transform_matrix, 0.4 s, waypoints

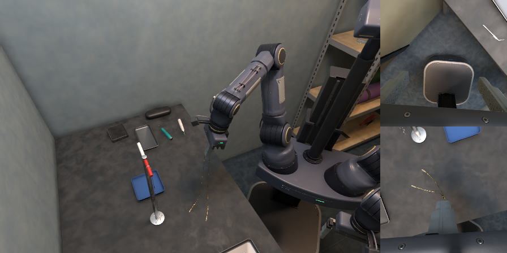R 336 -416 259, 16 -17 -97, -81 -59 -3, 0. L 439 79 181, 0 0 -100, 0 -100 0, 110. Base. Camera 903 -229 964, -66 -30 -69, -41 91 0
right matrix: 0.569 -0.806 0.163 0.336 -0.788 -0.591 -0.172 -0.416 0.235 -0.031 -0.972 0.259; gripper: 0.000
left matrix: 1.000 0.000 -0.002 0.439 0.000 -1.000 0.001 0.079 -0.002 -0.001 -1.000 0.181; gripper: 0.110
base: 0.000 0.000 0.000

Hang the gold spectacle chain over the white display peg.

right matrix: 0.620 -0.727 0.295 0.386 -0.673 -0.686 -0.277 -0.505 0.404 -0.026 -0.915 0.382; gripper: 0.001
left matrix: 1.000 0.000 -0.001 0.439 0.000 -1.000 0.001 0.078 -0.001 -0.001 -1.000 0.181
